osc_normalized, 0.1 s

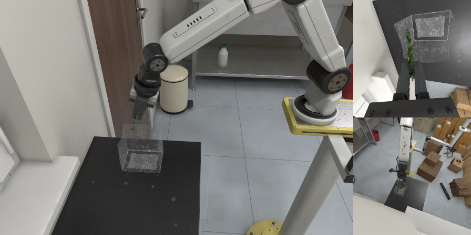R 647 135 207, 31 -1 -95, -95 2 -31, 7. Camera 486 726 712, 7 -76 -65, -100 -8 -1

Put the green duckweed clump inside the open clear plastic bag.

[0.002, 0.003, -0.025, 0.000, 0.000, 0.000, 0.86]
